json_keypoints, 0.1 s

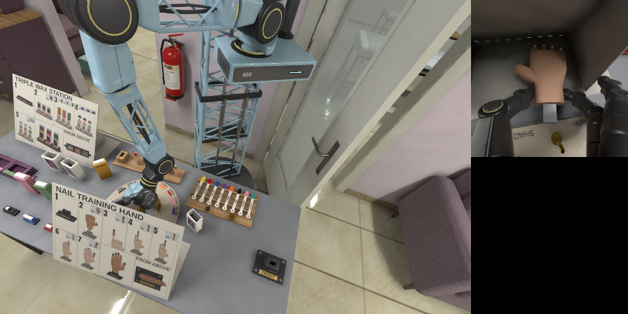R 406 -542 38, 39 -52 -76, -75 -66 7, 46, tips 0 -37 175, 30 98 175, 0 32 177, -30 95 176. Base. Camera 819 -394 884, -57 33 -76, 33 93 15
{"arm": {"points": [360.0, -479.7, 128.9, 431.0, -520.7, 35.4, 381.7, -563.9, 39.9], "thumb": [0.0, -36.5, 175.3], "index": [30.3, 97.5, 174.9], "middle": [0.0, 32.4, 177.2], "ring": [-30.3, 94.9, 175.9]}, "base": [0.0, 0.0, 0.000]}

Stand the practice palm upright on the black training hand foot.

{"arm": {"points": [359.3, -477.7, 131.5, 424.9, -523.7, 38.6, 386.9, -557.1, 42.2], "thumb": [0.0, -11.7, 167.3], "index": [30.3, 95.0, 176.1], "middle": [0.0, -2.7, 164.2], "ring": [-30.3, 94.6, 176.1]}, "base": [0.1, 0.0, 0.000]}
